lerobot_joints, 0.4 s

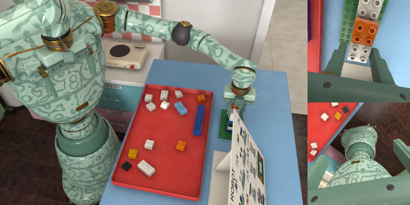R joints 143 23 -94 93 -94 126 -152, 404 -78 473, 0 0 -100, 0 -100 0, 110. L joints 87 40 -77 46 -133 104 97, 621 420 122, 0 -1 -100, 82 57 0, 39. Torso joints 286. Base. Camera 978 -265 964, -54 43 -73, 67 74 -6
{"right_j1.pos": 142.7, "right_j2.pos": 23.1, "right_j3.pos": -93.5, "right_j4.pos": 92.7, "right_j5.pos": -94.1, "right_j6.pos": 126.3, "right_j7.pos": -152.3, "right_grip.pos": 100, "left_j1.pos": 86.7, "left_j2.pos": 40.0, "left_j3.pos": -77.1, "left_j4.pos": 46.3, "left_j5.pos": -132.6, "left_j6.pos": 104.4, "left_j7.pos": 97.3, "left_grip.pos": 35, "t1.pos": 285.6, "forward.pos": 0.0, "left.pos": 0.0, "turn_left.pos": 0.0}

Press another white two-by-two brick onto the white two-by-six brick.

{"right_j1.pos": 142.7, "right_j2.pos": 23.1, "right_j3.pos": -93.5, "right_j4.pos": 92.7, "right_j5.pos": -94.1, "right_j6.pos": 126.3, "right_j7.pos": -152.3, "right_grip.pos": 100, "left_j1.pos": 87.2, "left_j2.pos": 40.3, "left_j3.pos": -77.3, "left_j4.pos": 47.0, "left_j5.pos": -132.7, "left_j6.pos": 105.1, "left_j7.pos": 97.4, "left_grip.pos": 40, "t1.pos": 285.6, "forward.pos": 0.0, "left.pos": 0.0, "turn_left.pos": 0.0}
